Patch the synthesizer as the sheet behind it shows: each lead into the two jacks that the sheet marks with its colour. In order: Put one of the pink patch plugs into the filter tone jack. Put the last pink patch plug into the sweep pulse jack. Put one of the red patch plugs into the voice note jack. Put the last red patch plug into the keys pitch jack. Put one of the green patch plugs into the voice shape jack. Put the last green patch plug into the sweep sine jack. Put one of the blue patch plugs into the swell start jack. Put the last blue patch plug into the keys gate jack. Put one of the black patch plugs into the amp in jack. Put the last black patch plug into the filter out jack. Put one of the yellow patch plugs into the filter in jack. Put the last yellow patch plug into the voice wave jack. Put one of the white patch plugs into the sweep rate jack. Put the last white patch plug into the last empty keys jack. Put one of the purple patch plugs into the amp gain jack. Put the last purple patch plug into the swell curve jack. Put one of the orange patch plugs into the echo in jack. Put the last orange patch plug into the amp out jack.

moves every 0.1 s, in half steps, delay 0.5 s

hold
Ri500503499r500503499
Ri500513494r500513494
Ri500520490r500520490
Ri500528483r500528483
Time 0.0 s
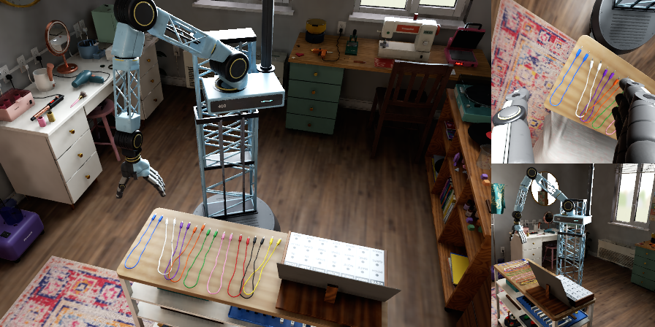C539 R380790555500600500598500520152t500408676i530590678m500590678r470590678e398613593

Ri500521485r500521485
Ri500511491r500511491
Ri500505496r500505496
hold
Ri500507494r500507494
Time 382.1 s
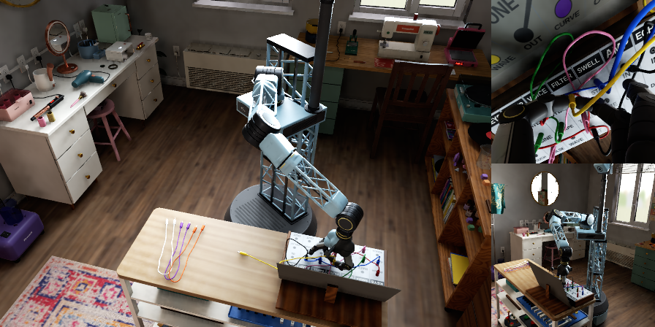C539 R583834495493600502434494575005t500483657i530595676m500511660r470595676e508711558

R498500505
R495502510
R493502515
R490502520
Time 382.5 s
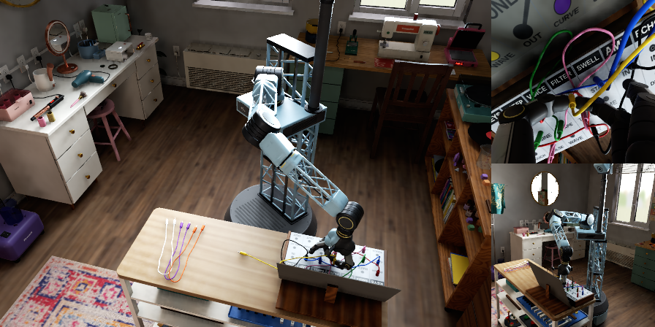C539 R583833495493600502434494575005t500483657i530595676m500511660r470595676e508711558

R487500522
R487500524
R488500521
R490500519
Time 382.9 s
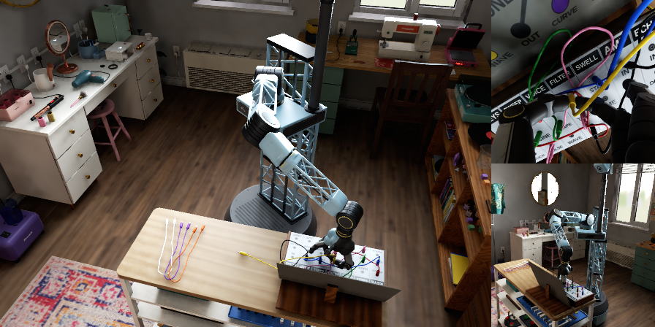C539 R582834496493600502434494575005t500483657i530595676m500511660r470595676e506710558

R496498506500500500500
R504498492
R508500482
R512500479
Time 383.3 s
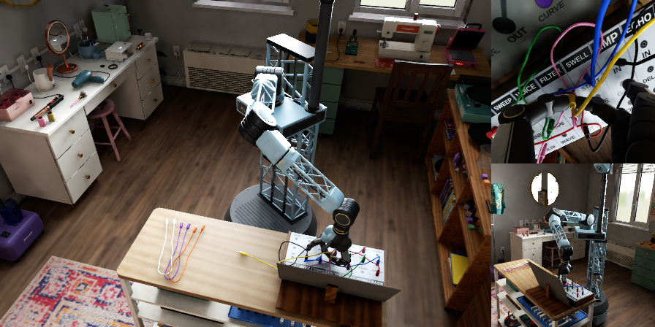C539 R580834500493600502434494575005t500483657i530595676m500511660r470595676e504708559

R512498479
R513498478
R510500481
R507500489
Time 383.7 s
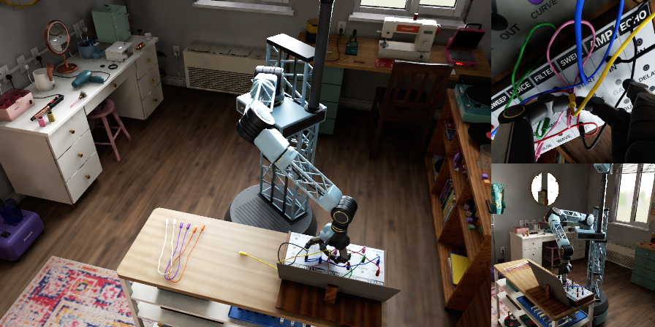C539 R580834502493600502434494575005t500483657i530595676m500511660r470595676e503707559

R502498495
hold
hold
R499500496
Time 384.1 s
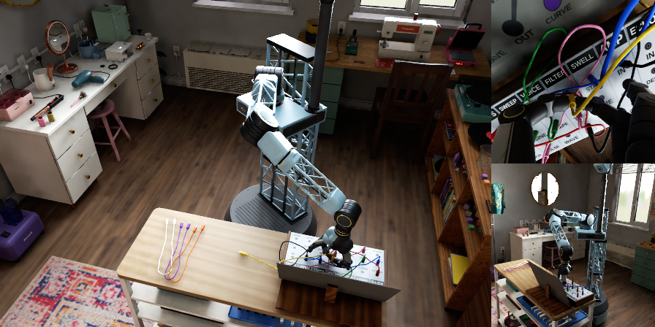C539 R582834496493600502434494575005t500483657i530595676m500511660r470595676e507711558

R495500491
R494500483
R494500479
R499500485
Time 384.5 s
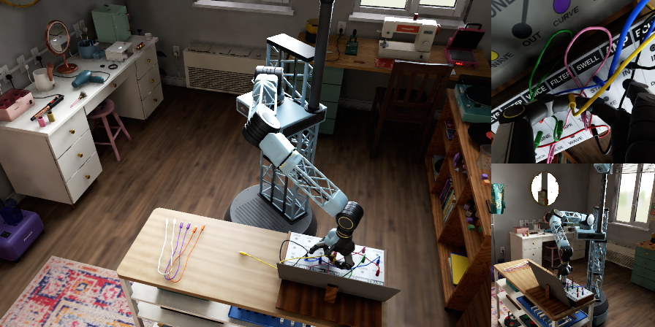C539 R583834495493600502434494575005t500483657i530595676m500511660r470595676e508711558

R501500497
R503498509
R505498520
R503500520
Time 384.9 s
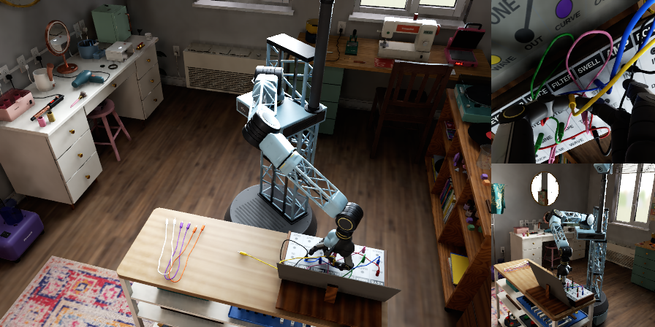C539 R582834492493600502434494575005t500483657i530595676m500511660r470595676e508712558

R501500515
R501498508
hold
hold
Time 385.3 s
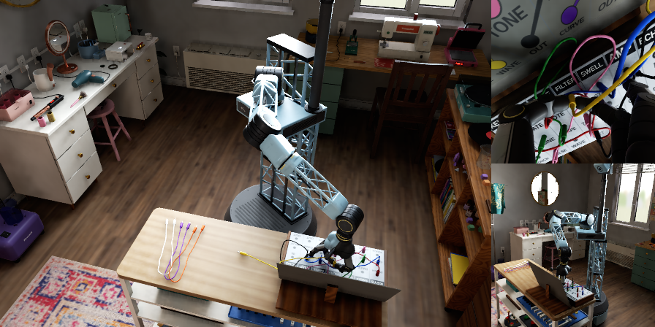C539 R582834492493600502434494575005t500483657i530595676m500511660r470595676e508712558

hold
R503500501
R504498505
R505498509
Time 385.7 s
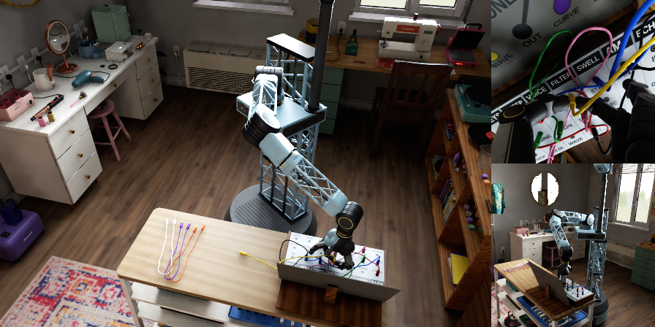C539 R583834495493600502434494575005t500483657i530595676m500511660r470595676e508711558

R506500511
R505504507
R503508503
R501508502
R501506502
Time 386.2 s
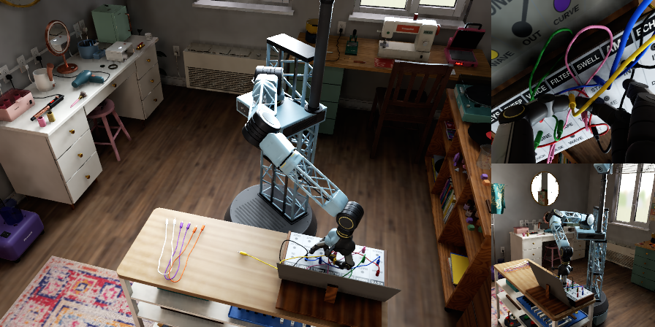C539 R583834496493600502434494575005t500483657i530595676m500511660r470595676e508711558

hold
hold
R501504502
R501500502
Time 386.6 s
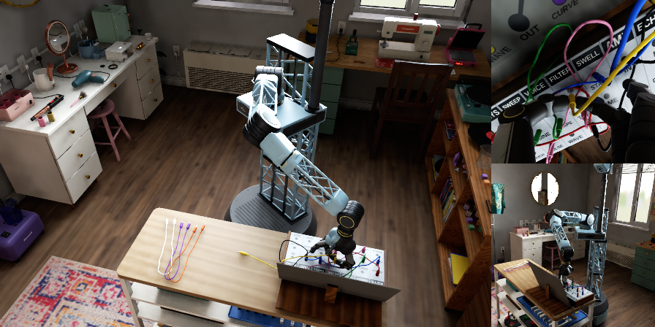C539 R584834497493600502434494575005t500483657i530595676m500511660r470595676e508711558

R501494502
R501486502
R501484502
R500490500
R498496501
hold
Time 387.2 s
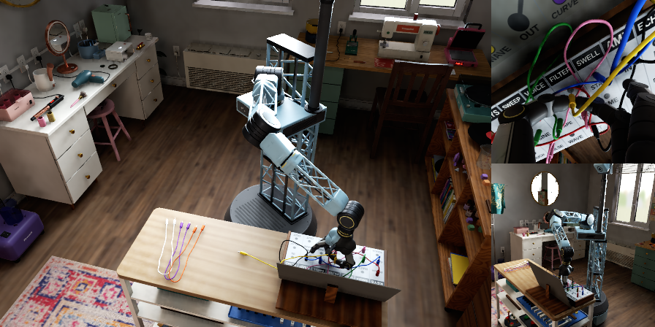C539 R584834497494600502434494575005t500483657i530595676m500511660r470595676e508711558

hold
hold
R499502496
R496504495
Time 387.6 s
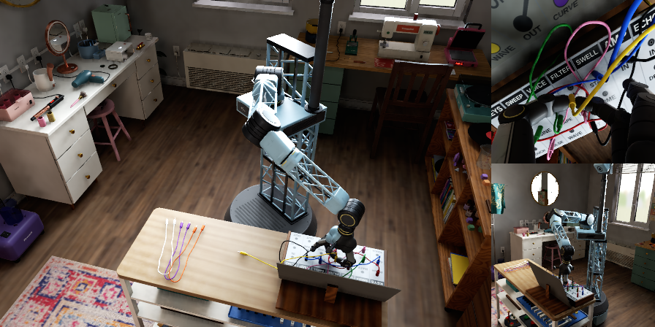C539 R584832497493600502434494575005t500483657i530595676m500511660r470595676e508709558

R494506494501500502500
R493508492
R496510495
R497512499
R500508500
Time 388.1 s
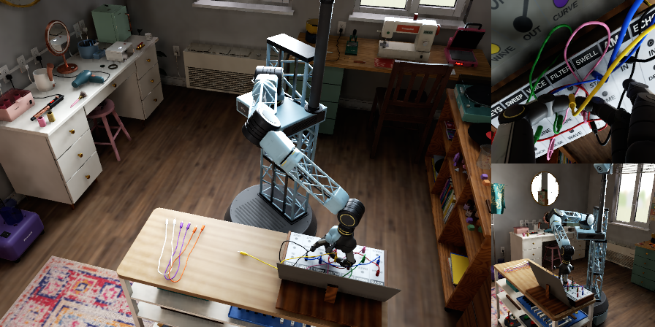C539 R584832497493600502434494575005t500483657i530595676m500511660r470595676e508709558

R500504500
hold
hold
R498506501
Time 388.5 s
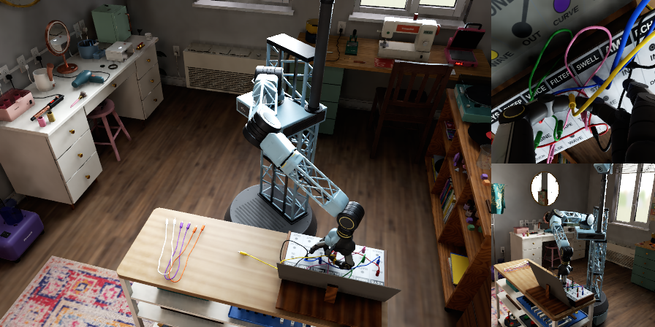C539 R583834495493600503434493575005t500483657i530595676m500511660r470595676e508712558

R500512500
R500514500
R500518500
R500516500
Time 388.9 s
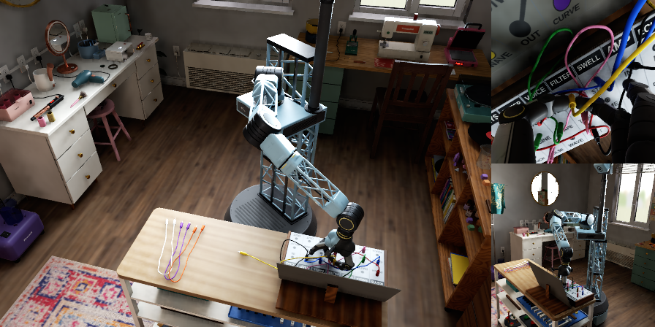C539 R583835495493600502434493575005t500483657i530595676m500511660r470595676e509712558

R500520500
R500524500
R500528500
hold
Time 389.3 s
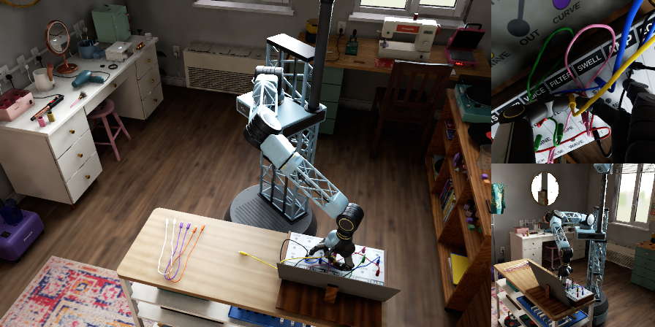C539 R583837495493600502434493575005t500483657i530595676m500512660r470595676e509713558

hold
R498514501
R496508501
R496504501
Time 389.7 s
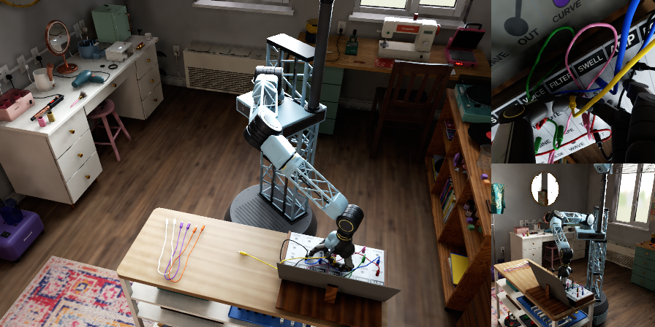C539 R583838495493600502434493575005t500483657i530596675m500512659r470595675e510715557

R496502501t500520488m500469478r500499501
Rt500515492i500507497m500477485r500504498
R498502501t500503497i500520489m500494495r500513493
R498502501499500498500t500495500i500523486m500507500r500519490
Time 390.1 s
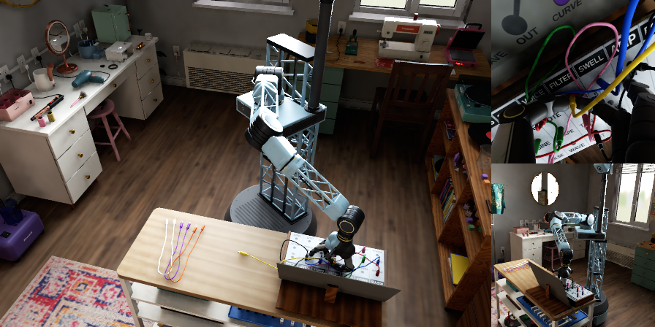C539 R583838495492600503434492575005t500483657i530596675m500512660r470595675e510714557

Rt500494501i500519487m500509501r500522486
Rt500494501i500513490m500510501r500517487
Rt500495501m500508501r500511491
Rt500495501m500506501
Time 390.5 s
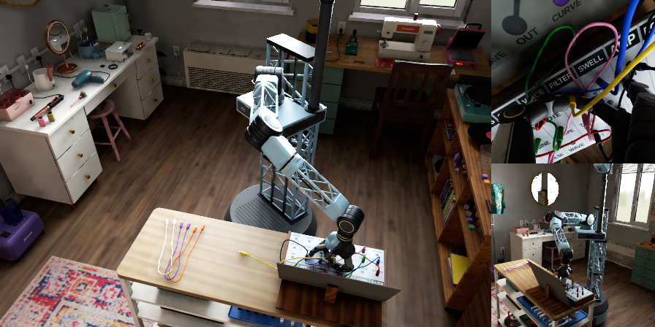C539 R583838495492600503434493575005t500483657i530596676m500512660r470595676e510714557

Rm500504501
Ri500501499
hold
Rt500502500i500499501m500498499r500499501
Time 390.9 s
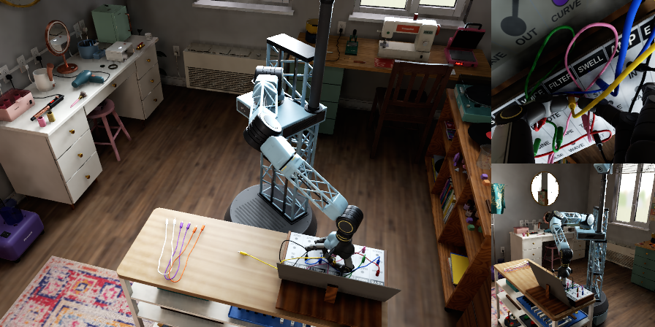C539 R583838495493600503434493575016t500479657i530621660m500519659r470619662e509714558

Rt500507498i500494505m500491496r500494505
R501500502t500511496i500493506m500484493r500493506
R501490502t500511495i500492506m500484492r500492506
R498476501t500496502i500505496m500505504r500504496
R498440501t500494502m500509505
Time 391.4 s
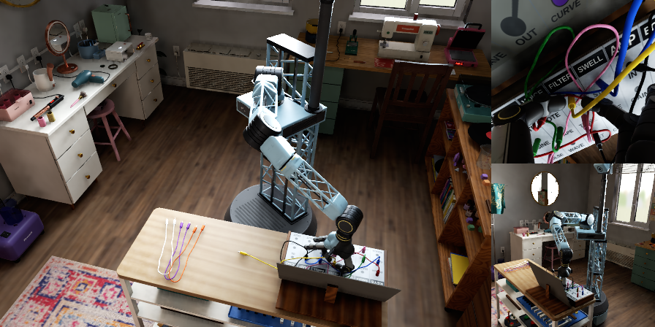C539 R583838495493600503434493575024t500476657i530624657m500523660r470625657e509714558

R498418501t500493502m500510505r500507495
R500446500t500497501m500504502
hold
R500502500t500501500m500498499
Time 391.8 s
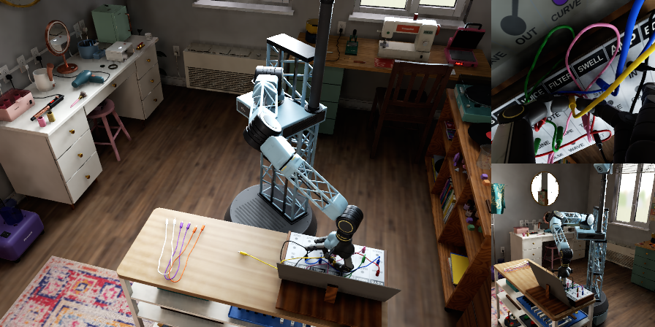C539 R583838495493600503434493575008t500482656i530618663m500513656r470618662e509714558

hold
hold
hold
R500488500
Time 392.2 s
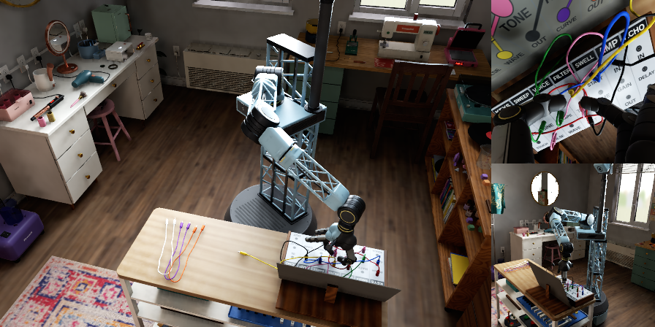C539 R583826495493600502434494575023t500476658i530625657m500522661r470625656e507706559

R498470501
R498442501
R492422503
R471418508
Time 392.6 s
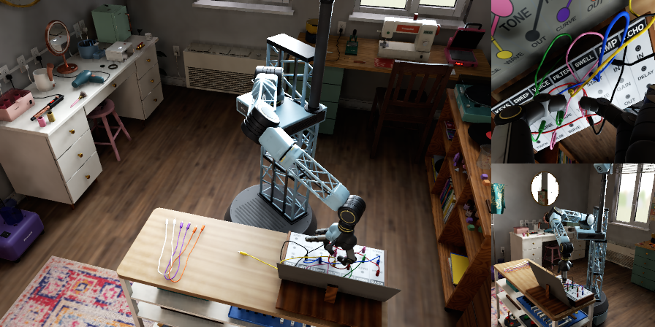C539 R583826495493600503434493575020t500477658i530625657m500521660r470625657e507706559

R442432516500496500500
R411460523502484499500
R389484529503468501500
R377498531503450501500
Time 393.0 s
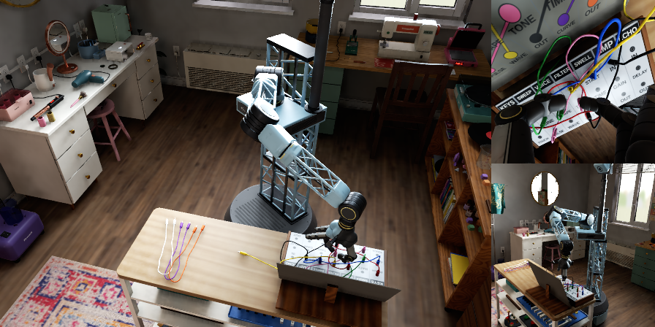C539 R583819495493600503434493575020t500477658i530625657m500520660r470625657e506702560

R374498532503438503500
R374500532503432503500
R375500532503430503500
R375500532503428503500
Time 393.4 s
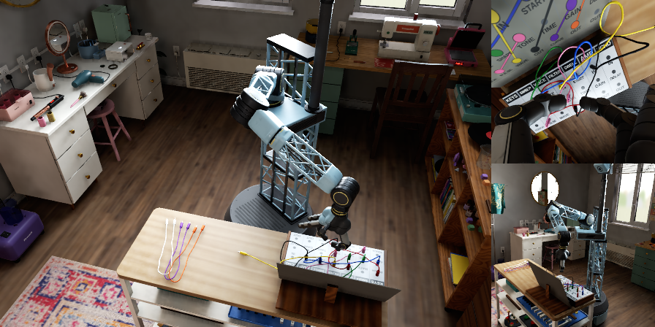C539 R568805499493600502428494569020t500477658i530625657m500520660r470625657e489689566

R374500534503428503500
R376500534503430503500
R379506530501430504500
R391524528502428506500
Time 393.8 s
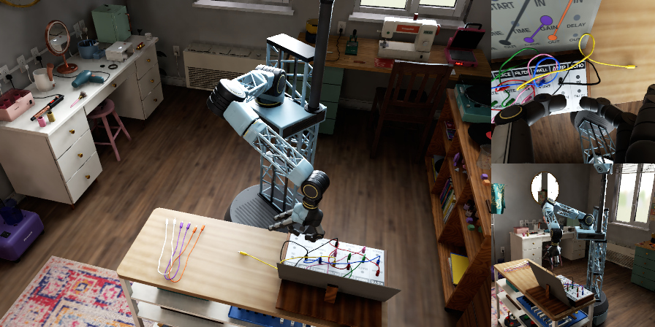C539 R545805505491600500407492536020t500477658i530625657m500520660r470625657e472686573

R407548525501428504500
R428580519499430504500e445552530
R446604515499430504500e454568519
R458610513499434503500
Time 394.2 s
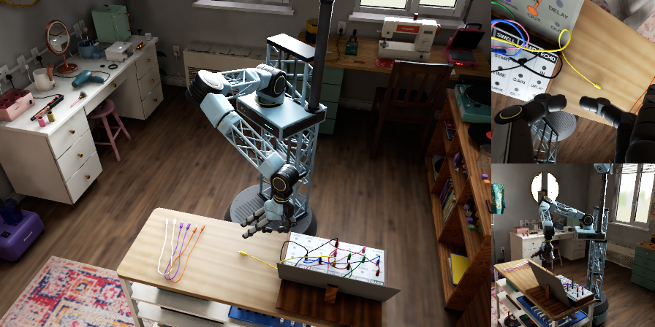C539 R515805513491599496403490477020t500477658i530625657m500520660r470625657e446684590

R465598510499442503500
R477568506497460503500
R489536504498480501500
R496512501498492501500
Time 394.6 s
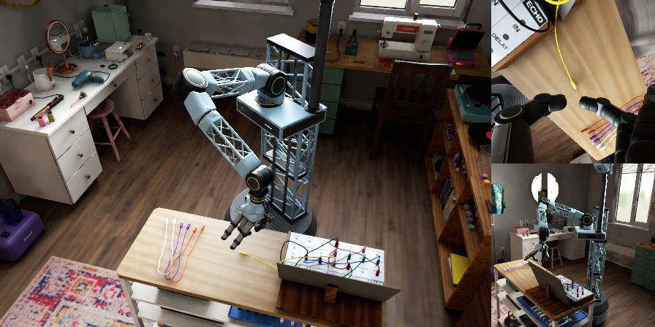C539 R498815517491599492425488435020t500477658i530625657m500520660r470625657e436690597

hold
R500500500
hold
hold
